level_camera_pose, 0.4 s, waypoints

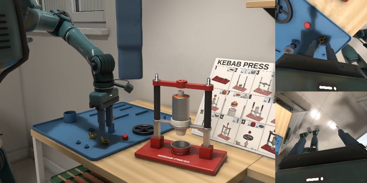R -9 42 327, 0 100 0, 3 0 -100, 110. L -114 354 975, 0 100 0, -44 -1 -90, 34. Base. Camera 425, -1 24 97, 100 2 0
R498510332500600500503500400110 L471588494500600500456499410034 B500500500

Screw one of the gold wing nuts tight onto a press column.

L470594493500600500456500410034
